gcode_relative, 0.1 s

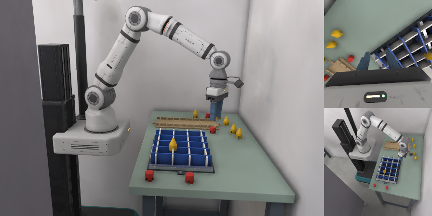R 581 -164 132, 0 -1 -100, -53 -85 1, 44. Camera 423 -1237 458, -6 96 -27, 100 6 2

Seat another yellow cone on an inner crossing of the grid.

G91 G1 X21.7 Y18.3 Z-0.2
